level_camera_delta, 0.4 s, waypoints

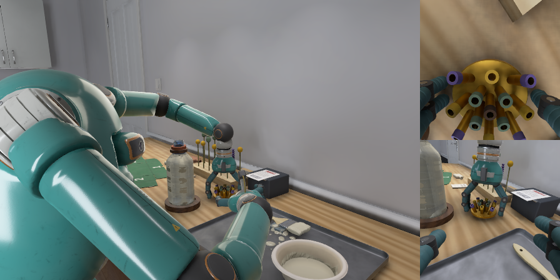R 75 342 820, -7 22 97, 98 -15 10, 104, tips 0 -61 146, 12 60 147, -12 60 147. L 43 426 1037, 0 100 0, 99 0 -10, 96, tips 0 57 146, 12 -56 147, -12 -56 147. Base. Camera 447, -1 21 98, 100 3 0

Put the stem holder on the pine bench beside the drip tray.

R500500500500500500501t500500500i500500500m500500500 L500500500500500500487t500493500i500506500m500508500
